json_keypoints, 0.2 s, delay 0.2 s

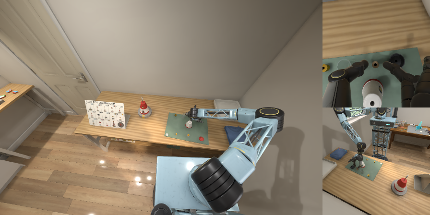R 711 -121 79, 47 -18 -86, -35 -94 1, 39, tips 0 -34 175, 30 124 157, 0 29 177, -30 119 162. Camera 16 205 1090, 63 2 -78, 3 -100 0
{"arm": {"points": [654.6, -98.9, 182.9, 721.4, -93.0, 79.1, 700.6, -148.6, 79.5], "thumb": [0.0, -33.8, 175.2], "index": [30.3, 123.9, 157.4], "middle": [0.0, 28.8, 177.4], "ring": [-30.3, 119.4, 161.6]}}

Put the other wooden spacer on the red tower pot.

{"arm": {"points": [654.4, -98.8, 156.8, 720.9, -94.0, 53.1, 700.9, -147.5, 53.5], "thumb": [0.0, -31.9, 176.0], "index": [30.3, 124.6, 156.6], "middle": [0.0, 30.2, 178.5], "ring": [-30.3, 123.6, 158.3]}}
